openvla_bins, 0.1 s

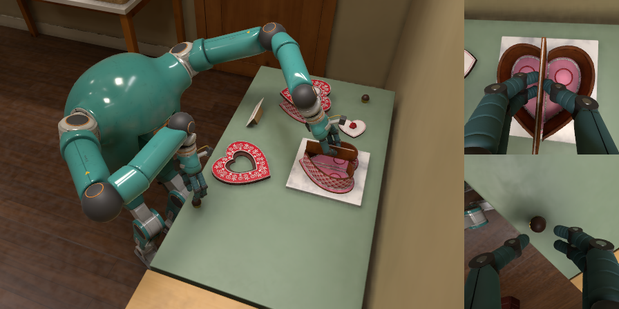R -117 112 1231, 9 82 56, 59 41 -70, 34, tips 0 -26 146, 12 25 147, -12 25 147. L 326 -15 1287, 51 64 57, -31 76 -58, 1, tips 0 9 146, 12 -9 147, -12 -9 147. Base. Camera 1838, -2 -69 -73

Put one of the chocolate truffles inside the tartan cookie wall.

128 128 128 128 128 128 67 128 128 128 128 128 128 128 128 128 129 131 131 128 128 128 0 128 128 128 128 128 128 128 128 128 128 128 128
